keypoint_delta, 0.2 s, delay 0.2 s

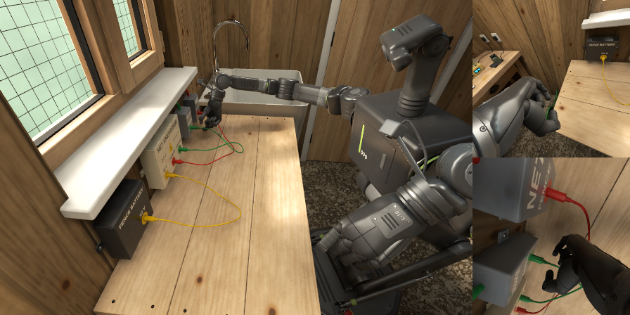R -161 564 933, -47 41 -78, 10 90 41, 19, tips 15 23 106, 17 71 107, 7 43 67, -10 42 58, -22 40 53. L 165 379 247, -21 93 32, 84 0 54, 13, tips 17 -27 107, 17 -66 107, 7 -43 74, -10 -40 66, -22 -39 59. Base. Camera 641, 0 62 79, 100 1 0

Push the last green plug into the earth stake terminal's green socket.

R569455510501497498502505501t501498501i500502500m500500507r500497505l500500502 L499500500504500503496500498t500500500i500500500m500499499r500500499l500500500
